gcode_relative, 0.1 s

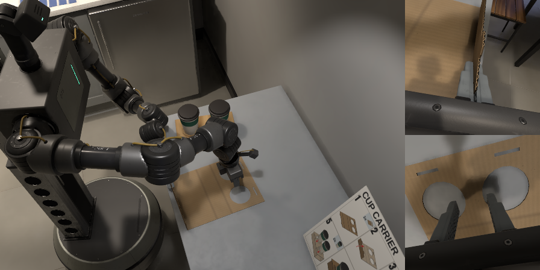R 647 -173 836, 10 3 -99, 32 -95 0, 43. L 417 -174 816, 28 -81 -52, -95 -32 0, 1. Camera 594 -930 2081, -3 61 -79, 100 -3 -7

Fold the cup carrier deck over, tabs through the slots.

T1 G91 G1 X0.9 Y-0.8 Z-6.2 A-0.8 B1.9 C-0.1 S43.0
T2 G91 G1 X0.0 Y0.0 Z0.0 A0.0 B0.0 C0.0 S0.0
